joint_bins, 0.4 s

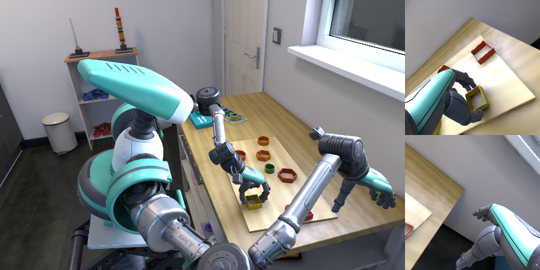R joints 120 71 -79 98 -99 80 -152, 591 -349 194, 0 0 -100, 100 -1 0, 96, tips 15 -12 123, 21 106 124, 4 106 125, -13 107 122, -28 104 102. L joints 115 10 -95 115 60 -91 102, 429 -105 34, -1 -1 -100, -100 7 1, 48, tips 15 -16 125, 24 -79 125, 6 -79 126, -10 -40 66, -21 -39 59. Torso joints 131. Base. Camera 115 -746 696, 20 84 -50, 97 -25 -5

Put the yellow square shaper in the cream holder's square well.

128 128 128 128 128 128 128 255 128 128 128 128 128 128 128 128 128 128 128 128 128 128 128 128 128 128 128 127 128 128 116 128 128 127 127 128 128 128 129 128 128 128 128 128 128 128 128 128 128 128
